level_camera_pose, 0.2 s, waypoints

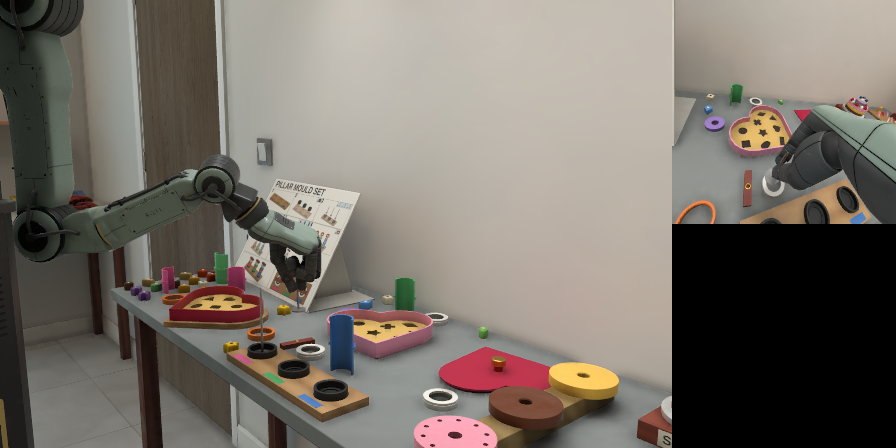R -74 320 1158, 4 96 26, 100 -4 -1, 0, tips 20 43 149, 23 62 150, 8 52 85, -13 49 76. Base. Camera 1262, 0 17 98, 100 1 0
R481580540504596526600496499000t500500500i500500500m500500500r500500500 B500500500

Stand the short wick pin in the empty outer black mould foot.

R485582527504597526600496499000t501506499i500501500m500500501
